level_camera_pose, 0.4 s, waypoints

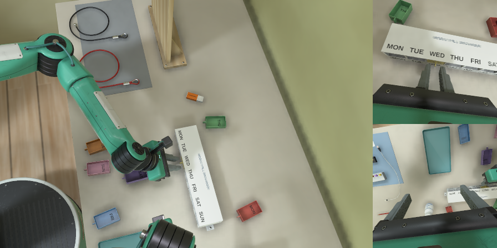R 15 804 38, 0 100 0, -30 0 95, 110. L 44 1032 314, 64 75 15, 24 -1 -97, 20. Camera 1874, 7 91 40, 100 -8 0
R504701260500600500470500595110 L511758329564575515524499403020

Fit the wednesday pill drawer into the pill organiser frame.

L502747326
